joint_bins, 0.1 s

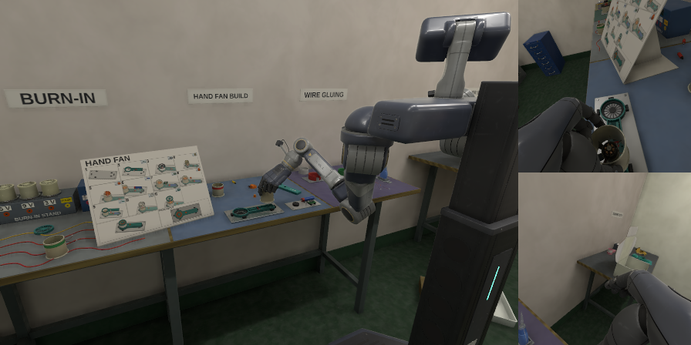R joints 96 74 -44 127 44 -105 75, 355 -492 333, 50 -14 -85, 26 -91 31, 96, tips 15 -12 123, 21 106 124, 4 106 125, -13 107 122, -28 104 102. L joints -42 40 47 95 -69 -97 86, 507 281 93, 37 7 -92, 27 -96 3, 33, tips 15 -11 125, 15 -75 125, 6 -45 63, -10 -43 56, -22 -42 51. Torso joints 535. Base. Camera -427 741 533, 86 -39 -32, -41 -91 1

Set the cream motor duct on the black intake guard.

128 128 128 128 128 128 128 255 128 128 128 128 128 128 128 128 128 128 128 128 128 128 128 138 134 129 120 123 127 134 48 128 128 128 128 128 128 128 128 128 128 128 128 128 128 128 128 128 128 128
